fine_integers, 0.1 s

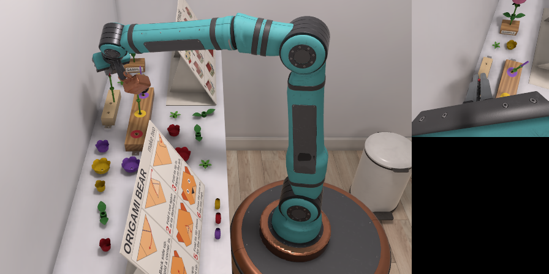R 746 -216 194, 33 -47 -82, -82 -57 0, 4. Base. Camera 297 1019 1048, 7 -74 -67, -100 -10 0
74641,-21596,19422,24412,-12801,7738,387,0,0,0

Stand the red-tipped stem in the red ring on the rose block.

70179,-16248,20011,24427,-12802,7711,0,-3,10,1
